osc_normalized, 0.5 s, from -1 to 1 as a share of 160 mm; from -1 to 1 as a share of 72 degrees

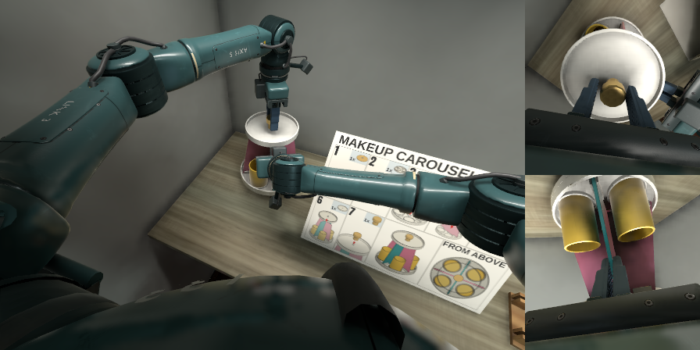R 549 144 141, 74 34 -57, -42 91 0, 4. L 611 172 223, 0 1 -100, -88 -48 0, 41. Base. Head 19 48. Camera 104 26 585, 63 22 -74, 33 -95 0

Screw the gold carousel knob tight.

[0.000, 0.000, 0.000, 0.000, 0.000, 0.000, 1.00, 0.000, 0.000, -0.001, 0.008, -0.007, 0.802, 0.25, 0.000, 0.000, 0.000, 0.000, 0.000]
